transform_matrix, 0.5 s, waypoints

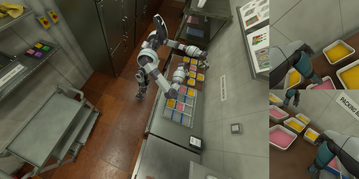R 567 48 109, 1 -1 -100, 100 -2 1, 107, tips 21 -6 153, 30 122 154, 5 122 155. L 826 342 110, 0 1 -100, -100 0 0, 107, tips 21 5 154, 30 -122 155, 6 -122 155. Base. Camera 157 -1013 1288, -15 44 -89, 93 37 3
right matrix: 0.021 1.000 0.005 0.567 1.000 -0.021 -0.007 0.048 -0.006 0.005 -1.000 0.109; gripper: 0.107; thumb: 0.021 -0.006 0.153; index: 0.030 0.122 0.154; middle: 0.005 0.122 0.155
left matrix: 0.004 -1.000 0.004 0.826 -1.000 -0.004 0.008 0.342 -0.008 -0.004 -1.000 0.110; gripper: 0.107; thumb: 0.021 0.005 0.154; index: 0.030 -0.122 0.155; middle: 0.006 -0.122 0.155
base: 0.000 0.000 0.000

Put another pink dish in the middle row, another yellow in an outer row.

right matrix: 0.013 1.000 0.011 0.592 1.000 -0.013 -0.007 0.223 -0.007 0.011 -1.000 0.098; middle: 0.005 0.123 0.155
left matrix: 0.011 -1.000 0.000 0.857 -1.000 -0.011 0.003 0.521 -0.003 0.000 -1.000 0.097; thumb: 0.022 0.005 0.154; index: 0.030 -0.121 0.155
